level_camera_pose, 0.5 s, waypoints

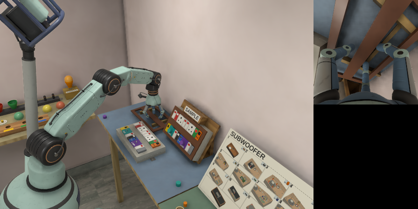R -38 905 1394, 0 100 -1, 85 0 52, 59, tips 0 -38 147, 32 19 147, -32 18 147. Base. Camera 1735, -1 51 86, 100 2 0
R490726598500600499585500552059t500500500i500500500m500500500 B500500500

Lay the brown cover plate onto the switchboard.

R490726598500600499585500552030t500509500i491495500m509495500
